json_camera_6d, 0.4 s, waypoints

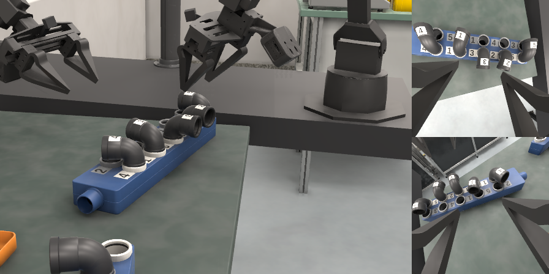R -203 -86 932, 67 73 -12, -49 32 -81, 66. L -9 -86 900, -39 75 53, 53 -29 80, 66. Camera 377, 2 -94 -34
{"right": {"position": [-0.203, -0.086, 0.932], "rotation": [0.555, -0.605, -0.571, -0.486, 0.321, -0.813], "gripper": 0.066}, "left": {"position": [-0.009, -0.086, 0.900], "rotation": [-0.755, -0.592, 0.284, 0.529, -0.293, 0.796], "gripper": 0.066}}

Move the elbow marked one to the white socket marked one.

{"done": true}
